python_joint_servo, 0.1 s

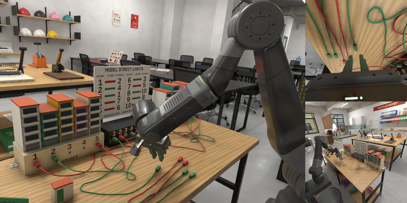R joints -36 38 96 -32 62 131, 504 123 65, 12 -49 -87, 97 24 0, 20. Torso joints 323. Base. Camera 50 663 466, 66 -71 -26, -71 -70 8
arm.servo_j([-0.622, 0.668, 1.679, -0.554, 1.076, 2.290])
arm.gripper.move(0.020)
torso.move(0.323)
base.move(0.000, 0.000, 0.000)

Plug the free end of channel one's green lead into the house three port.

arm.servo_j([-0.615, 0.705, 1.741, -0.630, 0.963, 2.294])
